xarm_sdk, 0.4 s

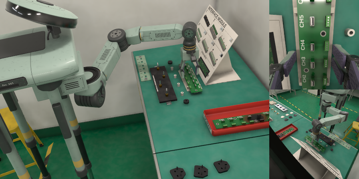R 759 153 46, 0 0 -100, -99 14 0, 66. Base. Camera 253 -1074 939, 13 79 -59, 96 -24 -11
arm.set_servo_cartesian([759.2, 152.9, 46.3, -180.0, -0.2, -97.8])
arm.set_gripper_position(470)
base.move(0.0, 0.0, 0.0)

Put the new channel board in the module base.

arm.set_servo_cartesian([759.1, 153.6, 31.5, -180.0, -0.2, -97.7])
arm.set_gripper_position(335)
base.move(0.1, 0.0, 0.0)
